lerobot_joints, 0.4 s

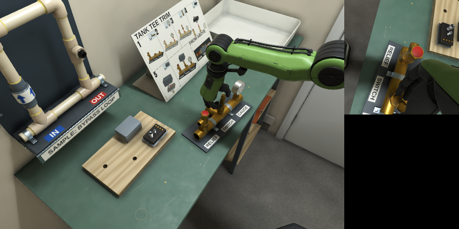R joints 49 2 36 -85 -61, 595 -211 121, -30 -54 -79, 40 68 -61, 32, tips 15 24 125, 24 70 125, 6 70 126, -10 40 66. Torso joints 901. Base. Camera 446 409 773, 32 -56 -77, -87 -48 -1
{"j1.pos": 48.7, "j2.pos": 1.5, "j3.pos": 36.5, "j4.pos": -85.1, "j5.pos": -61.2, "grip.pos": 33, "thumb_x.pos": 15.2, "thumb_y.pos": 23.5, "thumb_z.pos": 124.7, "index_x.pos": 23.6, "index_y.pos": 70.2, "index_z.pos": 125.4, "middle_x.pos": 6.3, "middle_y.pos": 70.1, "middle_z.pos": 125.6, "ring_x.pos": -9.8, "ring_y.pos": 40.0, "ring_z.pos": 66.1, "t1.pos": 901.4, "forward.pos": 0.0, "left.pos": 0.0, "turn_left.pos": 0.0}

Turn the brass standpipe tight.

{"j1.pos": 40.1, "j2.pos": 0.4, "j3.pos": 52.9, "j4.pos": -93.2, "j5.pos": -111.9, "grip.pos": 32, "thumb_x.pos": 15.1, "thumb_y.pos": 24.0, "thumb_z.pos": 124.5, "index_x.pos": 23.6, "index_y.pos": 70.0, "index_z.pos": 125.5, "middle_x.pos": 6.3, "middle_y.pos": 70.0, "middle_z.pos": 125.6, "ring_x.pos": -9.8, "ring_y.pos": 40.0, "ring_z.pos": 65.8, "t1.pos": 901.4, "forward.pos": 0.0, "left.pos": 0.0, "turn_left.pos": 0.0}
